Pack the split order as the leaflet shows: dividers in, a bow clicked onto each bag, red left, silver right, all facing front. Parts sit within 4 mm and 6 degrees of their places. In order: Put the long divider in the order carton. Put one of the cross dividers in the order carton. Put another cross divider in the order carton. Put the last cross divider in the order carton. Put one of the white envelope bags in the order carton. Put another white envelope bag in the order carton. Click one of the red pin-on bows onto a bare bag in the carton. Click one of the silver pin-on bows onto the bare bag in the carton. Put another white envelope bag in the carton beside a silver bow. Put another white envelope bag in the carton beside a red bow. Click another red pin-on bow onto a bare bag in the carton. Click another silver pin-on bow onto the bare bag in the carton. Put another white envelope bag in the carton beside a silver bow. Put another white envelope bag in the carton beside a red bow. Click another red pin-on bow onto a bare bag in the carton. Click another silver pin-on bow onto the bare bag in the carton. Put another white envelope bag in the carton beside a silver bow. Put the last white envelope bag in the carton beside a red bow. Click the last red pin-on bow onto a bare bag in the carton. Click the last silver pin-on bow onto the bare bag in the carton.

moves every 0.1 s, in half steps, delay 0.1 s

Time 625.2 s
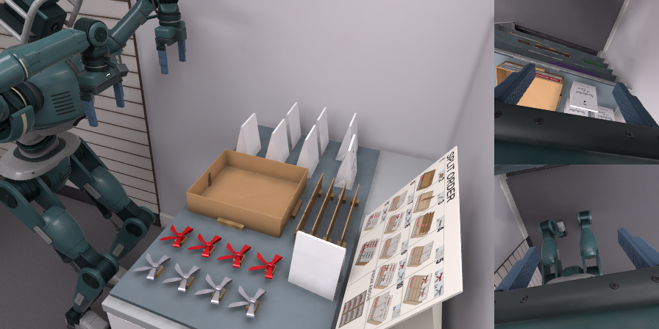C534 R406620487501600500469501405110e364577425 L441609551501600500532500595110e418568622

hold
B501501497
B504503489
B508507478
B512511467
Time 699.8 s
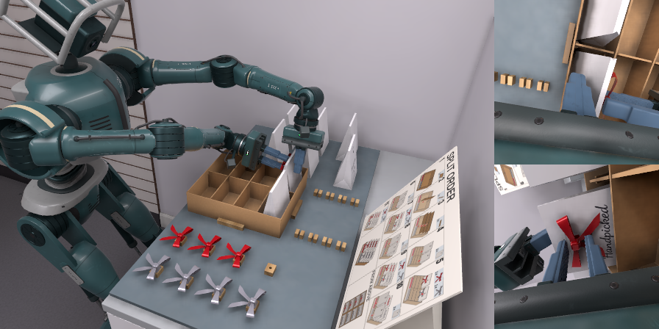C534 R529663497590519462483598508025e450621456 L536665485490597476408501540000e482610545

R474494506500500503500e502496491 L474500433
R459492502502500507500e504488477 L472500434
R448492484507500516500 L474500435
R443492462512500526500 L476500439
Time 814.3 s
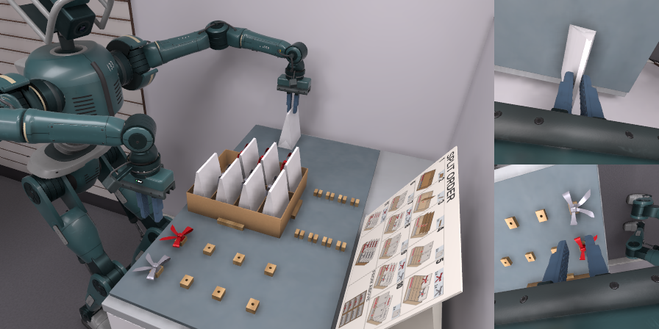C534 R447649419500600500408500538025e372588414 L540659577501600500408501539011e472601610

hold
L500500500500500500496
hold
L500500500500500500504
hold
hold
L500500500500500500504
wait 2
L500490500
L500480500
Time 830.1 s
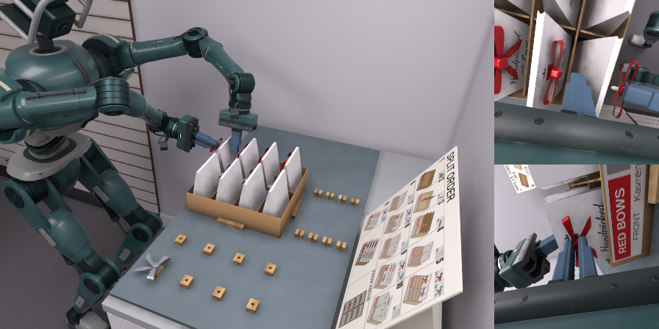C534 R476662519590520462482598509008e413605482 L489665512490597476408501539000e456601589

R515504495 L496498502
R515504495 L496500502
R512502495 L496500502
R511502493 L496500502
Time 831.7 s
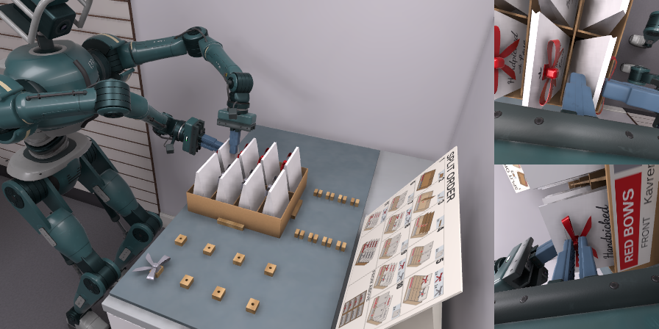C534 R480663517591519462483598509008e413606481 L489665512490597476408501539000e455601590

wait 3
R499502502
hold
R497502503
hold
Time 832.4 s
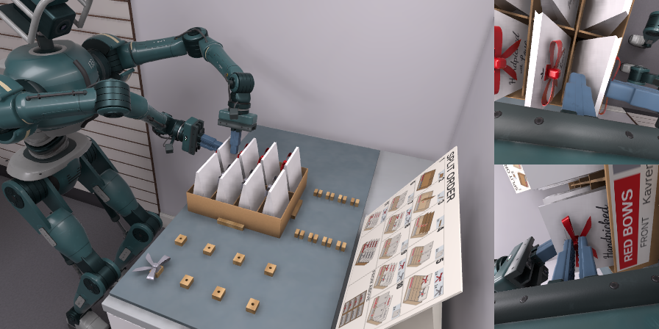C534 R480663517591519462483598509008e413606482 L489665512490597476408501539000e456601589

hold
hold
R502502501500500503516 L498500493
L497500485
L491500471
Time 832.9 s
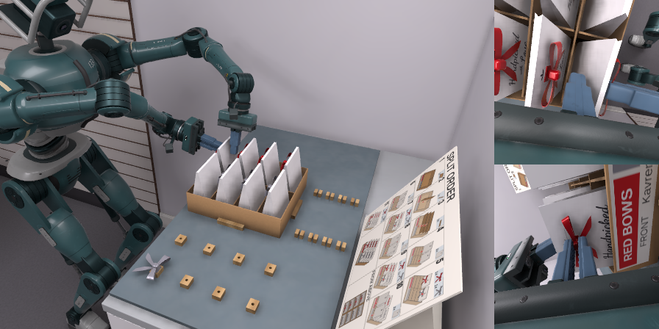C534 R480663517590519462483598509008e413606482 L488664511490597476408501539000e456601588

R499502502500500500500 L484500457
R495502503 L479500445
R487498502 L475500437
R475494505502500501500 L474500433
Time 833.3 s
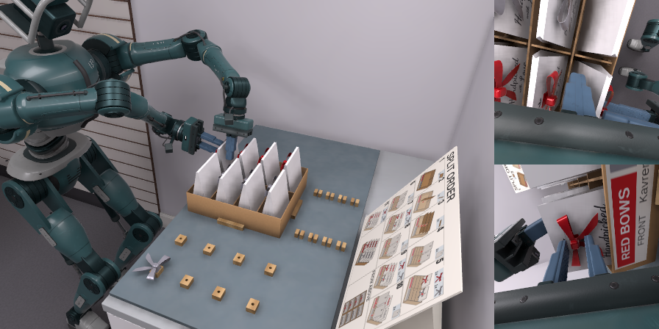C534 R479663518590519462483598509024e413606482 L485664502490597476408500539000e456601582

R463492503502500504500 L474500433
R454492487504500511500 L474500435
R451492465509500521500 L474500438
R455496433512500532500 L479500448
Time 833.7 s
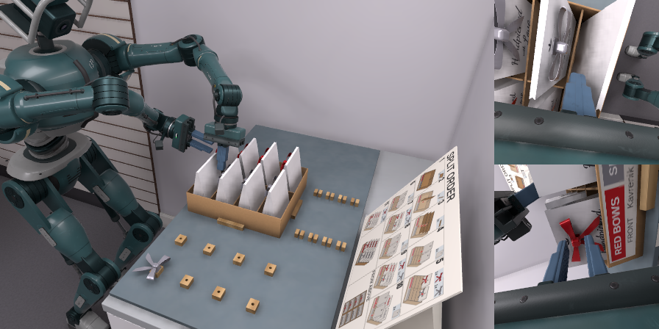C534 R470661515589528463475596512024e412601476 L478664486490597476408500539000e454602568

R459498410516500540500 L484500460e490496462
R462500394518500544500 L493500478
R462500391519500545500
R462500388519500548500
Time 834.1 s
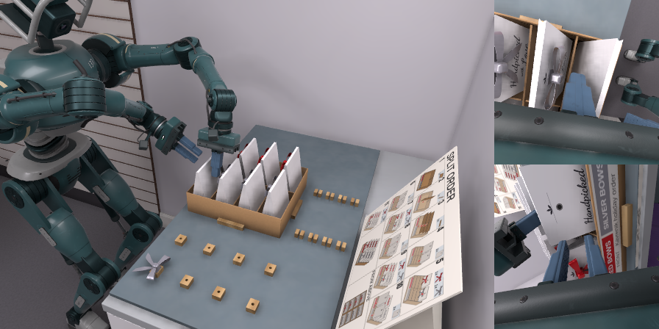C534 R462661497578554468451584521024e407594456 L476664481490597476408500539000e452602563

R460500390519500548500
R460500390518500547500e407480391
R461498392519500545500e408488411
R465500391519500543500e412502422
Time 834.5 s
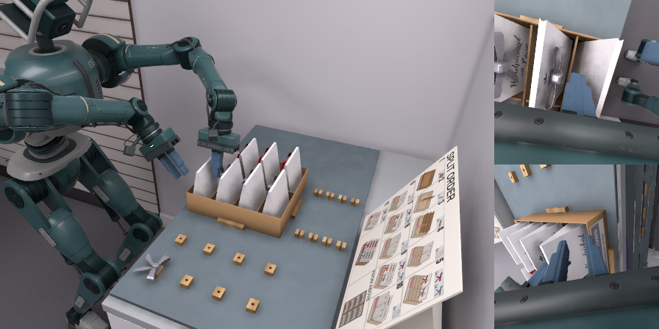C534 R454661474555580477426560531024e390589430 L476665481490597476408501539000e452602563

R470506390516500540500e427516437
R477516388514500536500e443522453
R484522389514500533500
R490524389511500530500
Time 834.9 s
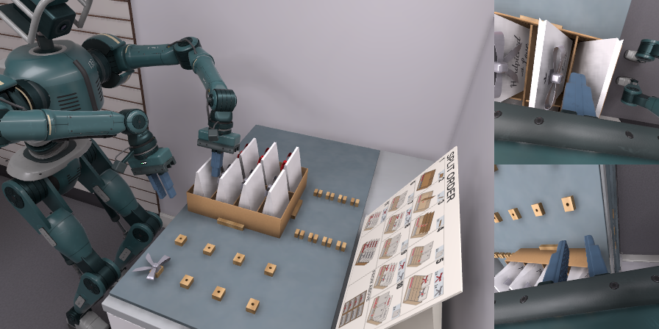C534 R448663451531594488413533537024e373591416 L476665481490597476408501539000e452602563

R493526388509498529500
R494526390511498528500
R493528394510500525500
R495532411509500521500
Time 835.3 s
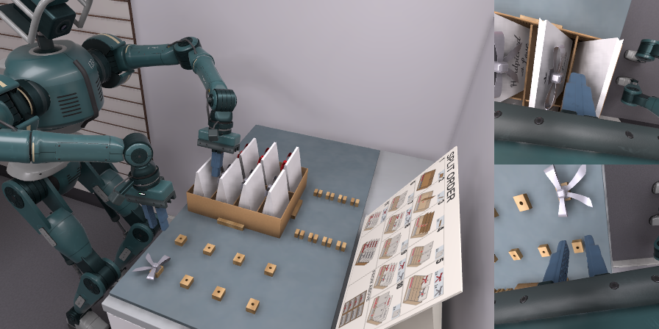C534 R447668428511599497408511538024e369598412 L476664481490597476408501539000e452602563

R495536432504498517500
R498536459502498510500
R500532479500500506500
R499520492
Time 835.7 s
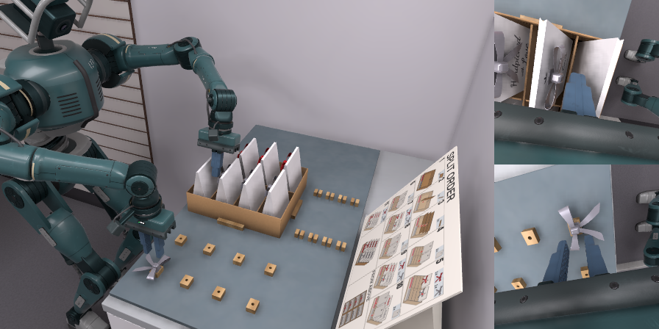C534 R446676415501600501408500538024e372604412 L476665481490597476408501539000e452602563

hold
hold
R500500500
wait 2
R501500498
hold
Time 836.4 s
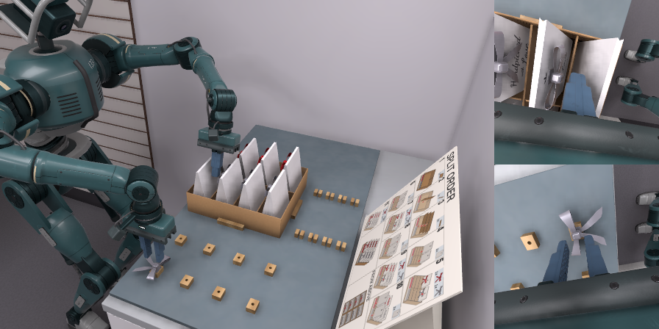C534 R446677414500600500408500538024e372605412 L476665481490597476408500539000e452602563

hold
hold
R499516502e502500501
R499530502e502506501
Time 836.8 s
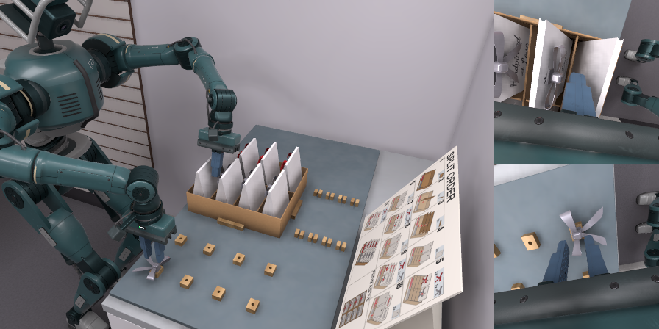C534 R446677414500600500408500538024e373605412 L476665481490597476408500539000e452602563

R499530502e502506501
R500524500e500510500
R502520501500502497500e501510498
R500520500
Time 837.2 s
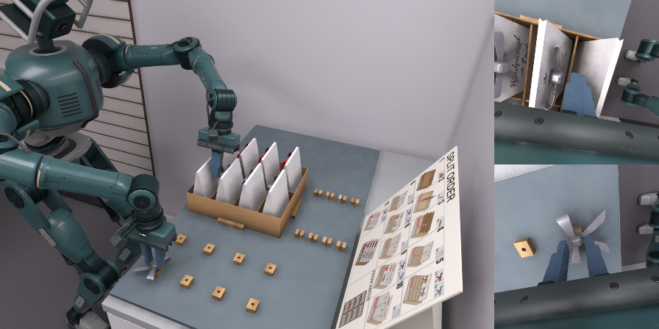C534 R446683414500600500408500538024e373606412 L476664481490597476408500539000e452602563

R498514499500500500500
R500506500
hold
R500498500500500500484
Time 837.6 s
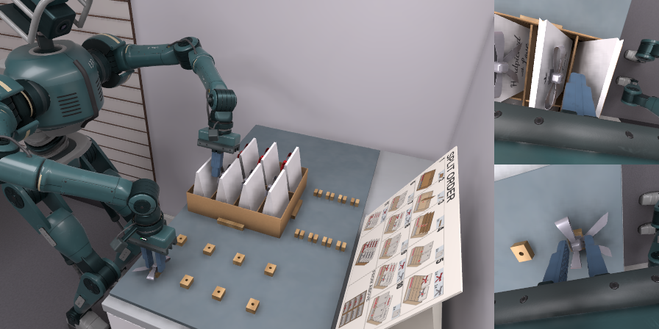C534 R446686414501600500408501539024e374608412 L476665481490597476408500539000e452602563

R500500500
R500500500
hold
hold
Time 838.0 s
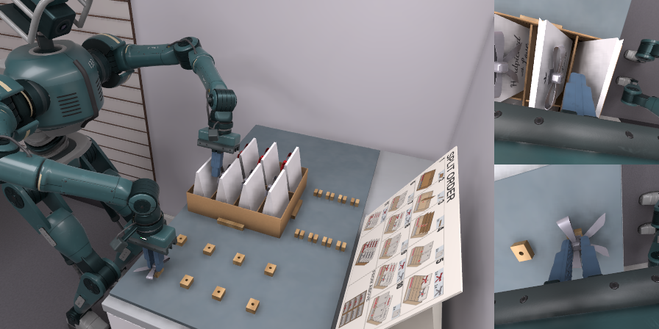C534 R446686414501600500408501539013e374608412 L476665481490597476408500539000e452602563

hold
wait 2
R500500500500500500496
R500500500500500500504
R500496500
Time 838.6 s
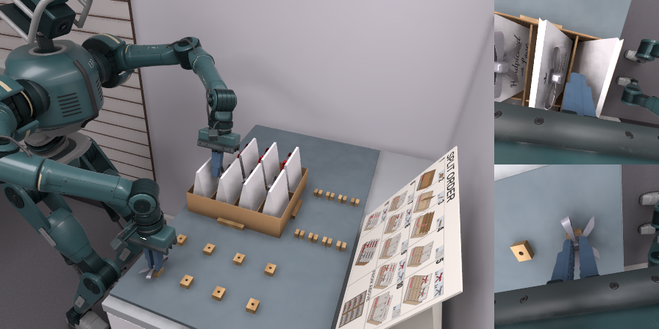C534 R446686414501600500408501539009e374608412 L476665481490597476408500539000e452602563

R500488500
R500470500
R500454503498500499500
R503444515497500492500
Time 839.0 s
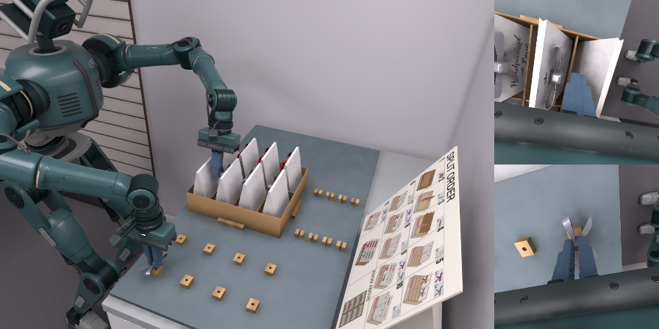C534 R446681414501600500408501539008e373606412 L476665481490597476408500539000e452602563

R507440535492500482500
R510446559486500470500
R513454580483500459500
R514464597481500449500e473466498
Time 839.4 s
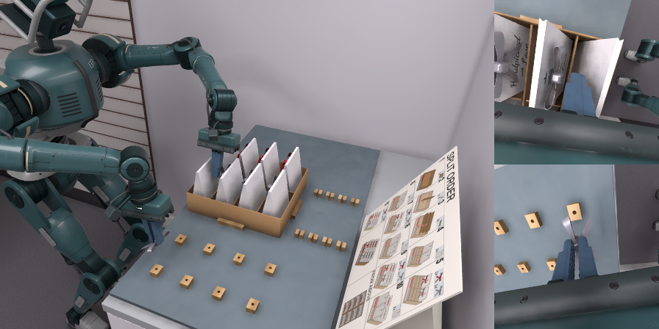C534 R447670424517598492409519538008e367600410 L476665481490597476408500539000e452602563

R515470608479500445500
R514472612477500444500
R514470612477500444500
R514472612477500444500
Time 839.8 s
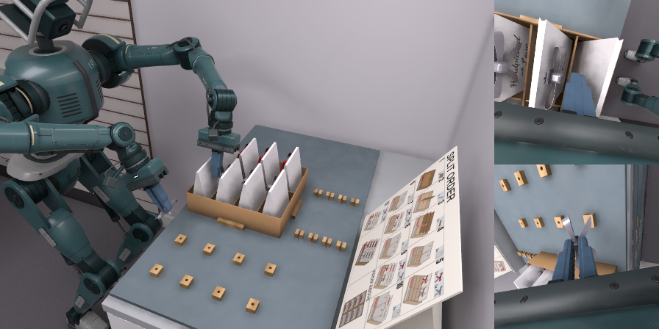C534 R450663446553581477425558531008e366594411 L476664481490597476408500539000e452602563

R517476612480500443500
R517484612480498446500
R517494612479500448500
R519502606481500452500e616544613
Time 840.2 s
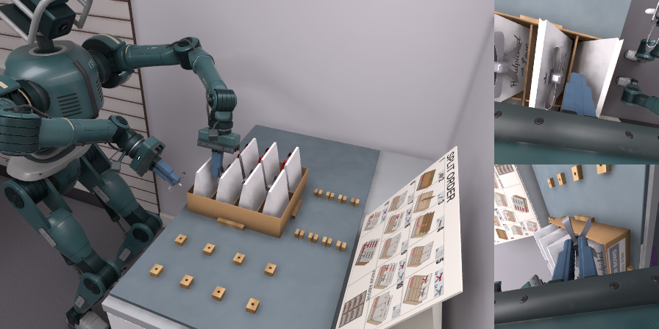C534 R453659470580551467453586519008e384597421 L476664481490597476408500539000e452602563

R520508596484500457500e601526628
R523510572489500467500e571506617
R525510548491500477500e545498592
R526508519495500488500e521494552
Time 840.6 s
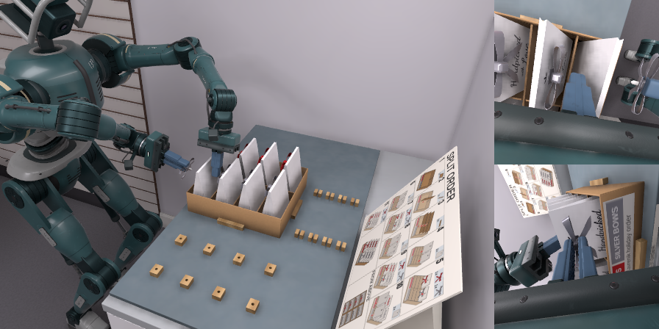C534 R458661488590523463479597510008e405603446 L476665481490597476408500539000e452602563

R521504503e508490525
R511502496
hold
hold
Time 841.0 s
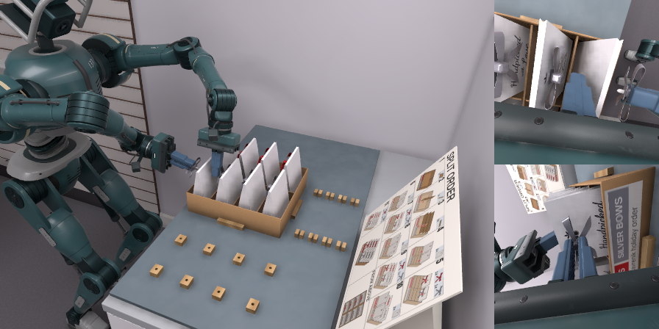C534 R461662489591519463483598508008e408602453 L476665481490597476408501539000e452602563

hold
R507500498
R512502495500500497500 L499500502
R514502493
R512504495 L499500502
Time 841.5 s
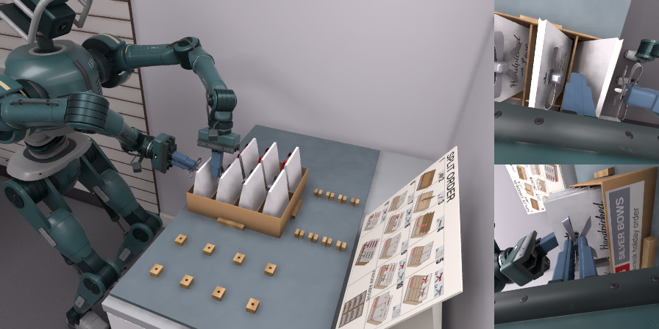C534 R462662488591518462483598508008e408602453 L476665481490597476408500539000e452602563

R514502496 L497500500
R515502495 L496500502
R514502493 L496500502
R512504495 L496500502
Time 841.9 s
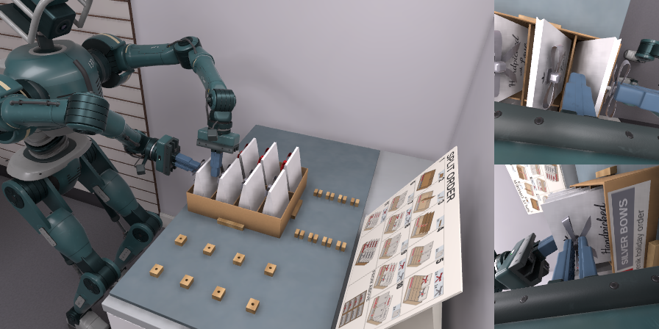C534 R465662487591518462484598508008e408602453 L476665481490597476408500539000e452602564

R511504496 L496500502
R511502496 L496500502
R510502495 L494500500
R510504495 L493500502
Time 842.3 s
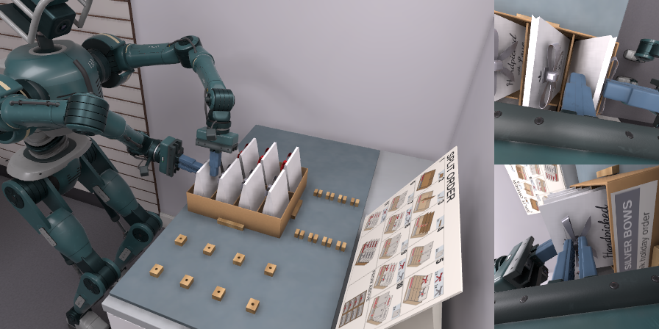C534 R468663486591518463484598508008e408602452 L475665482491597476408501539000e453601564

R512504495 L490500502
R515504492
hold
hold
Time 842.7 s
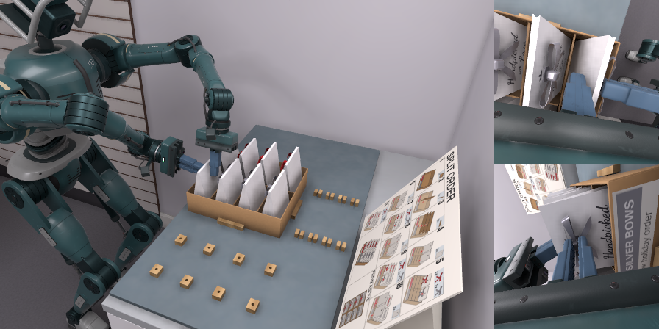C534 R468663486591518463484598508008e408602452 L475665482492597475408502539000e453601565

R507504495 L492500501
R500502497 L496500499
R498502499 L500500497
R496502499 L504500495
hold
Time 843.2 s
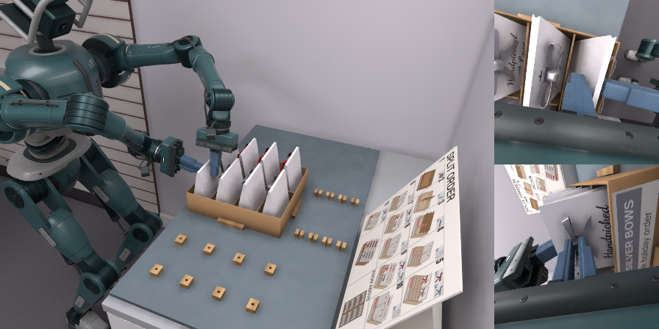C534 R468663486591518463484598508008e408603452 L475665482491597476408501539000e453601564

R497502500 L501500498
hold
hold
R497502500500500503516 L501494498
L504484498
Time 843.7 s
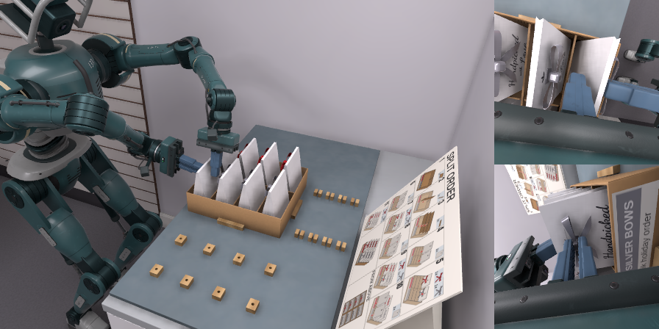C534 R468663486591517463484598508008e408603452 L476665481490597476408501539000e452602564

L504466498
L501450498
R495498503 L500448500
R486496507 L500456503500500500540
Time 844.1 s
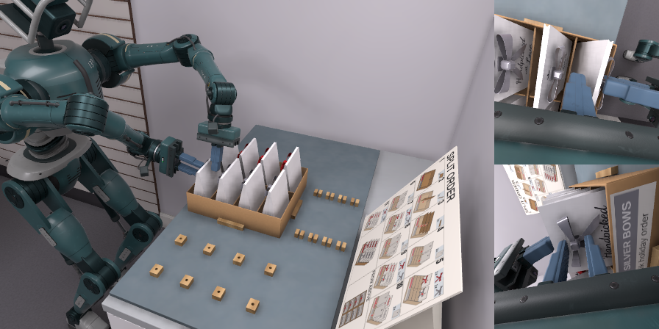C534 R467663486591519463483598508024e408602452 L476658481490597476408501539000e452599563

R468490510 L504472514500500500540
R454482508500500500527e498476509 L508486528500500500540
R447466491e488458495 L513490553500500500538
R451452471e475450474 L517484575
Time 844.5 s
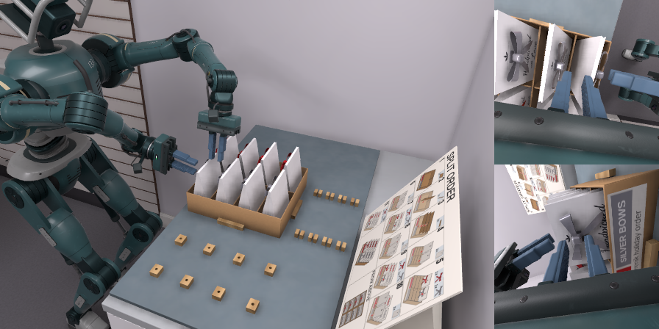C534 R461661488591519463483598508026e407600453 L477652484490597476408501539021e452596566

R463446457 L523480593
R475452455 L525480603
R488472471 L525480609502500501500e497486592
L526478612e493488589
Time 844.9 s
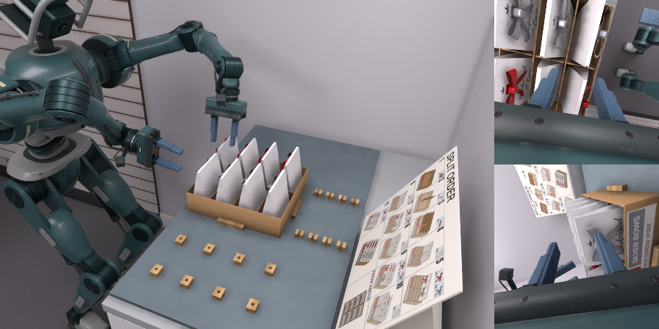C534 R453651480591519463483598508051e401590445 L482648502491597476408501539050e454594583

L527478610e488492585
L527480610
L524480605
L523480599
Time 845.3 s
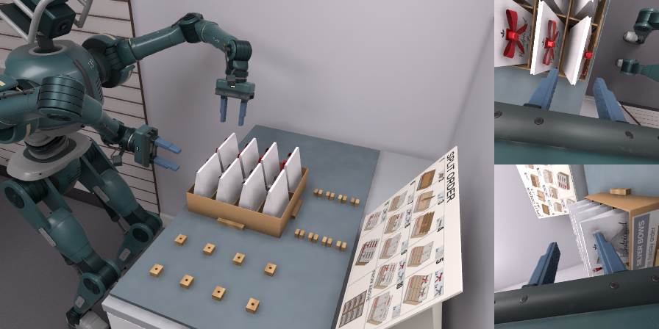C534 R453650479591519463483598508051e400589444 L487643525490597476408501539050e451592602

L519484582
L515488563
L508494533
hold
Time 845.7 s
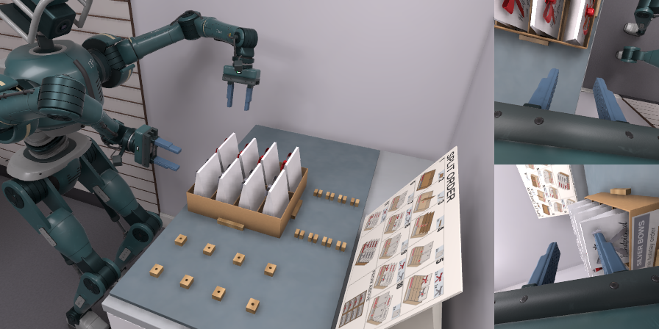C534 R453650479591519463483598508051e400589444 L492640543490597476408500539050e448593614

hold
hold
hold
hold
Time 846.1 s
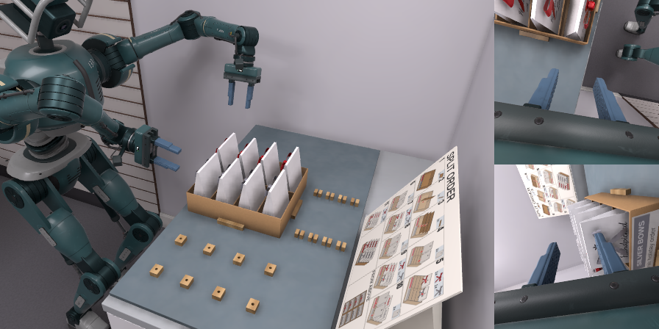C534 R453650479591519463483598508051e400589444 L492639544490597476408500539050e448593614

L500500500
hold
hold
hold
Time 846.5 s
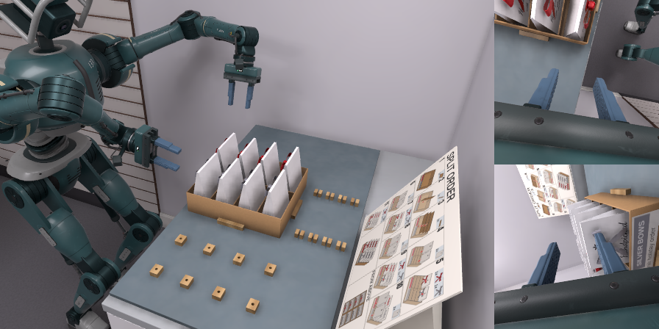C534 R453650479591519463483598508051e400589444 L492639544490597476408500539050e448593614

hold
hold
hold
hold
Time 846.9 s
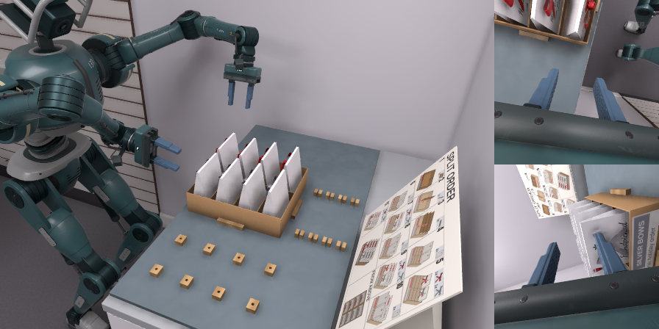C534 R453650479591519463483598508051e400589444 L492639544490597476408500539050e448593614

done
